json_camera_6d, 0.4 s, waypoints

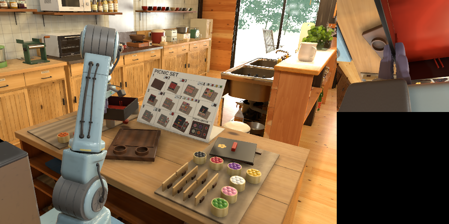R -265 -10 1126, 0 93 36, 24 -34 91, 4. Base. Camera 563, 2 -93 -36
{"arm": {"position": [-0.265, -0.010, 1.126], "rotation": [-0.971, -0.087, 0.223, 0.239, -0.345, 0.908], "gripper": 0.004}, "base": [0.000, 0.000, 0.000]}

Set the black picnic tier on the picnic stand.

{"arm": {"position": [-0.165, 0.052, 1.107], "rotation": [-0.996, -0.019, 0.083, 0.084, -0.364, 0.927], "gripper": 0.000}, "base": [0.000, 0.000, 0.000]}
